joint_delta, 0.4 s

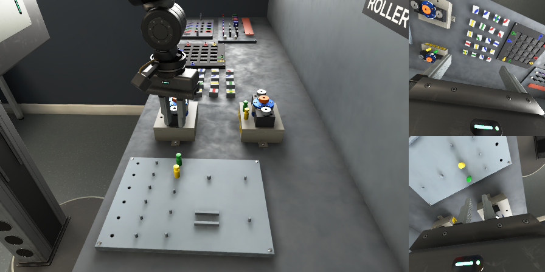R joints 107 18 -116 102 -66 12 102, 517 -146 107, 0 0 -100, -95 32 0, 24. L joints 132 15 -130 76 -75 45 143, 590 229 332, 0 0 -100, 0 100 0, 110. Torso joints 759. Base. Camera 573 -646 449, 2 79 -62, 100 -3 -2

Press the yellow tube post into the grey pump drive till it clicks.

R482578425515555457227500 L500500499499500501499500 B500500500
